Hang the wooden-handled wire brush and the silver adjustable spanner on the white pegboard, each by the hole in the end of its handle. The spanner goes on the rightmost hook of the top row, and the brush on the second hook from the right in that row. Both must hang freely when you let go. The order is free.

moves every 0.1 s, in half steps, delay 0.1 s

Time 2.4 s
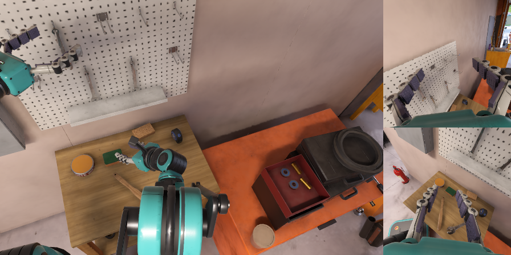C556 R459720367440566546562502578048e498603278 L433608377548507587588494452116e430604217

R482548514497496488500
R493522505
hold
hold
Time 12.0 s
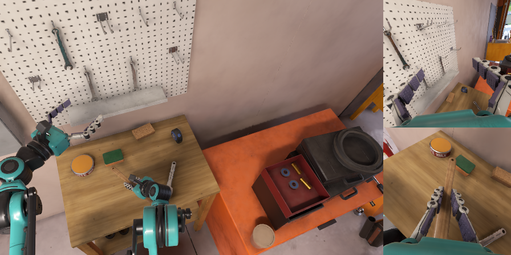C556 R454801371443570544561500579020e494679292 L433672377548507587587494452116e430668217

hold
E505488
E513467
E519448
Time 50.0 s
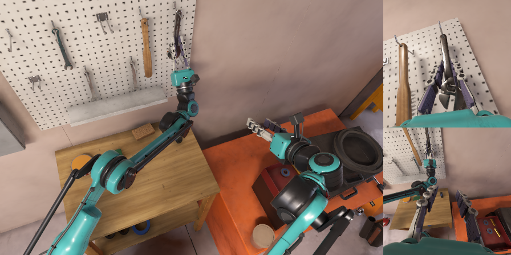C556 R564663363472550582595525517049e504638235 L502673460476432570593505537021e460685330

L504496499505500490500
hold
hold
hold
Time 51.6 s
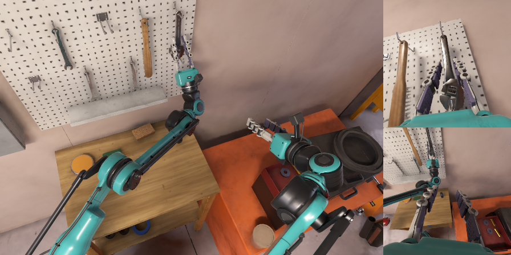C556 R564662362472550582595525517049e504638235 L503673460473432568593500537049e462689331

hold
hold
L498496494
L505498475
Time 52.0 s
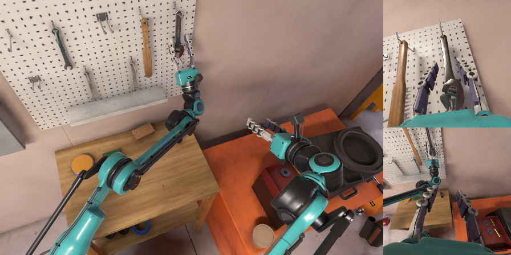C556 R564662362472550582595525517049e504638235 L503673460473432568593500537049e462689331

L515500454
L529504424
L538506405
L539508396
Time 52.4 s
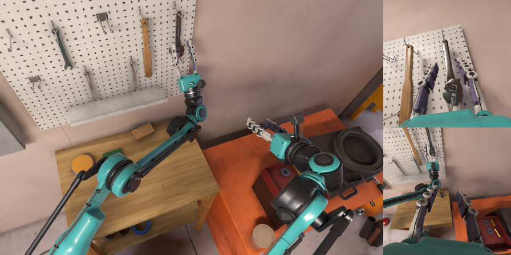C556 R564662362472550582595525517049e504638235 L507674449473432568593500537049e464682326

L537506401
L530504420
L522502441
L511500467
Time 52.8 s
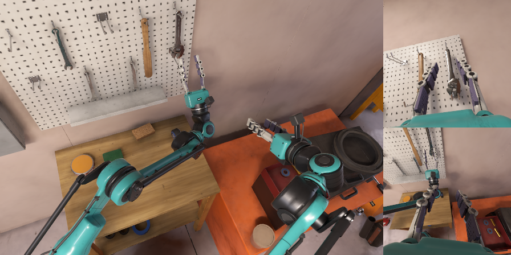C556 R564662362472550582595525517049e504638235 L513676434473432568593500537049e466676319

L502498485
hold
hold
hold
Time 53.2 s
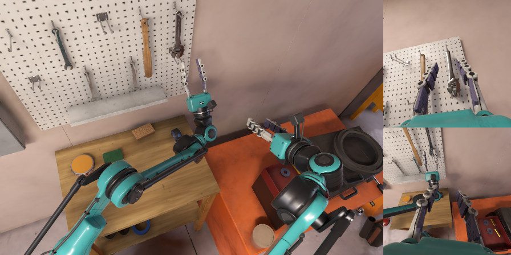C556 R564662362472550582595525517049e504638235 L514676432473432568593500537049e466676319

hold
hold
hold
hold
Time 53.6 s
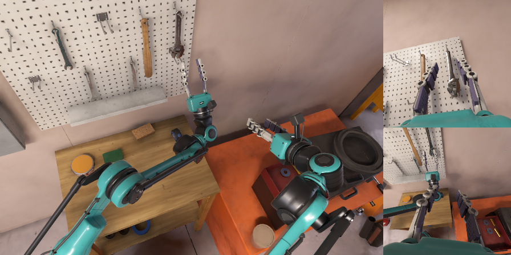C556 R564662362472550582595525517049e504638235 L514676432473432568593500537049e466676319

hold
hold
hold
hold
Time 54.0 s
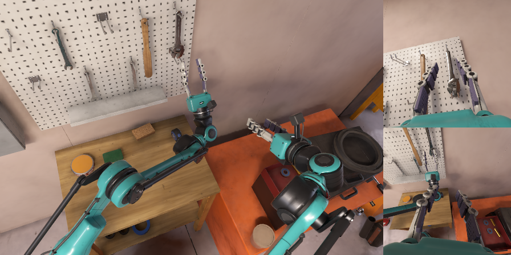C556 R564662362472550582595525517049e504638235 L514676432473432568593500537049e466676319

hold
hold
hold
hold
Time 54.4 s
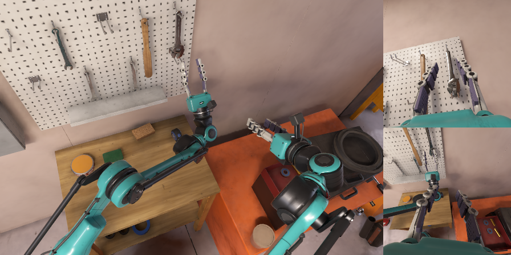C556 R564662362472550582595525517049e504638235 L514676432473432568593500537049e466676319

done
